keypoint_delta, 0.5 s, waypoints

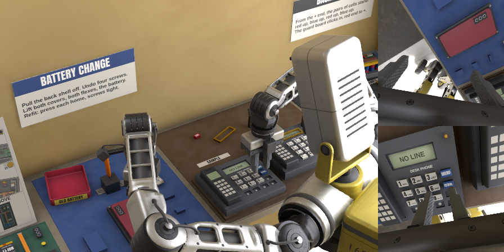R 185 1166 1356, 0 100 0, 87 0 49, 28. L -128 1049 1115, 0 100 0, 23 0 97, 110. Base. Camera 1235, -1 60 80, 100 1 0

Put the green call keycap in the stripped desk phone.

R546476682497500501499500496 L500500500 B500500500
